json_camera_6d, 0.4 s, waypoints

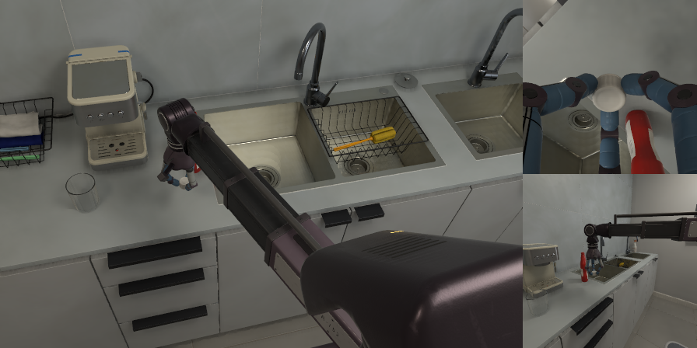R -214 21 1302, -5 65 76, -59 -63 50, 25, tips 0 -21 146, 17 10 146, -18 10 146. Camera 1140, 5 -65 -76
{"arm": {"position": [-0.214, 0.021, 1.302], "rotation": [-0.802, 0.428, -0.415, -0.595, -0.633, 0.496], "gripper": 0.025, "thumb": [0.000, -0.021, 0.146], "index": [0.017, 0.010, 0.146], "middle": [-0.018, 0.010, 0.146]}}

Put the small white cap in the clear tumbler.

{"arm": {"position": [-0.334, 0.015, 1.300], "rotation": [-0.981, 0.102, -0.165, -0.184, -0.756, 0.628], "gripper": 0.010, "thumb": [0.000, -0.009, 0.141], "index": [0.003, 0.001, 0.139], "middle": [-0.004, 0.001, 0.139]}}
